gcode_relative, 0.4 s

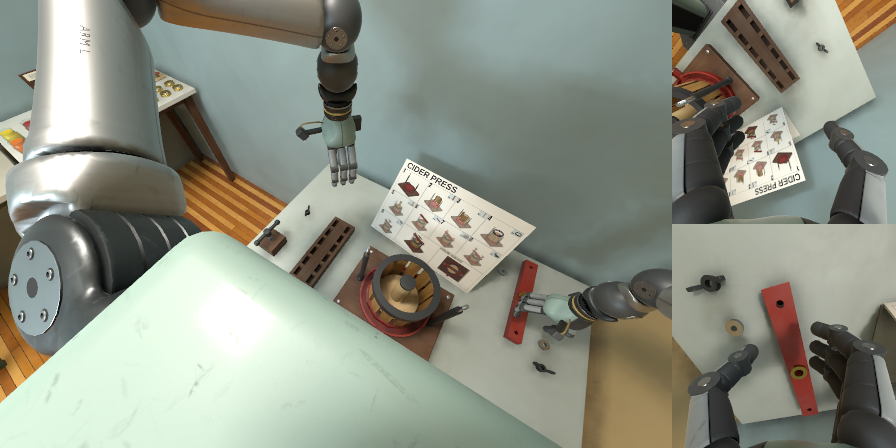R 523 -407 84, 0 1 -100, 23 97 1, 60, tips 0 -40 145, 23 39 147, 0 38 146, -23 38 147. L 507 271 373, 1 -1 -100, 71 70 0, 95, tips 0 57 145, 23 -56 147, 0 -56 147, -23 -56 147. Base. Camera 113 35 800, 45 28 -85, 52 -85 0

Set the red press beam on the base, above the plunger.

T1 G91 G1 X0.2 Y-0.4 Z-0.1 A0.0 B0.0 C0.0 S60.0
T2 G91 G1 X0.1 Y-0.8 Z0.1 A0.0 B0.0 C0.0 S95.5
M100 (base) 5.0 -49.9 9.4
